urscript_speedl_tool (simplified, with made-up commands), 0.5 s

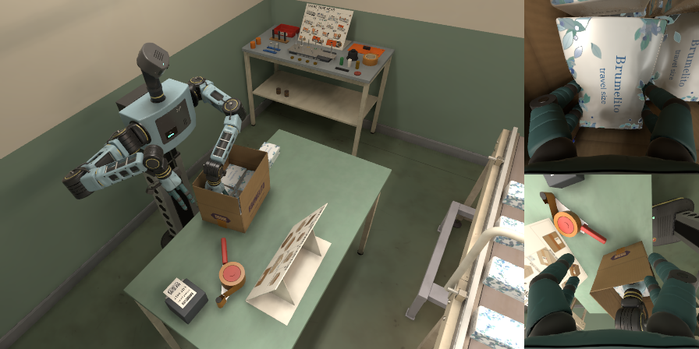R -378 988 858, 20 98 1, -65 13 75, 99, tips 19 -58 131, 19 57 131, -19 57 131, -19 -58 131. L -295 1218 1034, -12 99 7, 87 14 -47, 70, tips 18 42 131, 19 -44 131, -19 -45 131, -19 44 131. Base. Camera 1338, -4 72 70, 100 6 0

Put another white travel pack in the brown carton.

right: speedl(in_tool([0.000, 0.000, 0.000, 0.00, 0.00, 0.00]), a=5)
right: rq_move(28)
right: set_thumb([0.000, 0.000, 0.000])
right: set_index([0.000, 0.000, 0.000])
right: set_middle([0.000, 0.000, 0.000])
right: set_ring([0.000, 0.000, 0.000])
left: speedl(in_tool([0.002, 0.012, -0.020, 0.00, 0.00, 0.00]), a=5)
left: rq_move(17)
left: set_thumb([0.002, 0.034, -0.001])
left: set_index([0.000, -0.032, -0.001])
left: set_middle([0.000, -0.039, -0.002])
left: set_ring([0.000, 0.032, -0.001])
set_base([0.000, 0.000, 0.000])
